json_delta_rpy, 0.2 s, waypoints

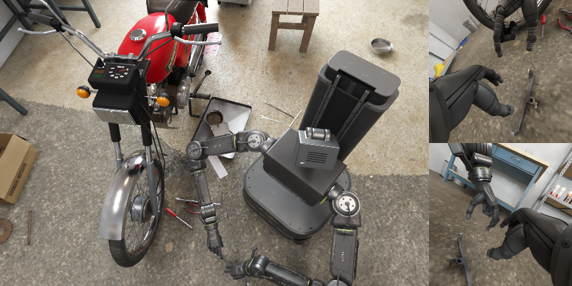R 496 -55 180, 17 55 -82, 62 59 53, 36, tips 13 6 105, 13 75 106, 5 36 63, -8 33 55, -18 33 50. L 503 41 157, -1 -3 -100, -78 63 -1, 56, tips 13 -7 105, 20 -75 106, 5 -76 105, -8 -34 55, -18 -33 50. Base. Camera 561 100 1551, -30 -37 -88, -69 72 -7

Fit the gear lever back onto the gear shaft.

{"right": {"position": {"x": 6.9, "y": -7.1, "z": -22.1}, "rotation": {"roll": -5.2, "pitch": 8.2, "yaw": -7.2}, "grip": 0.26, "thumb": {"thumb_x": 0.0, "thumb_y": 11.1, "thumb_z": 0.0}, "index": {"index_x": 0.0, "index_y": -10.7, "index_z": 0.0}, "middle": {"middle_x": -0.1, "middle_y": 0.7, "middle_z": 0.3}, "little": {"little_x": 0.7, "little_y": 0.0, "little_z": 0.6}}, "left": {"position": {"x": 2.5, "y": 15.4, "z": -14.8}, "rotation": {"roll": -2.4, "pitch": 0.8, "yaw": 0.2}, "grip": 0.47, "thumb": {"thumb_x": 0.0, "thumb_y": -9.4, "thumb_z": 0.0}, "index": {"index_x": 0.0, "index_y": 7.3, "index_z": -0.4}, "middle": {"middle_x": 0.0, "middle_y": 12.0, "middle_z": 0.1}, "ring": {"ring_x": 0.0, "ring_y": 0.0, "ring_z": 0.1}, "little": {"little_x": 0.7, "little_y": -0.1, "little_z": -0.7}}}
